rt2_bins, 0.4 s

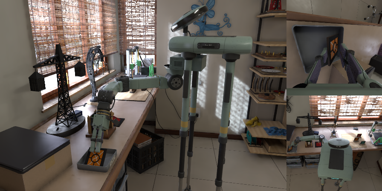R 370 726 851, -12 56 -82, -17 80 57, 35. Base. Camera -182 1475 1370, 38 -88 -29, -92 -39 -1

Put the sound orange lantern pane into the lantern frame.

0 131 116 113 128 128 128 181 128 128 128
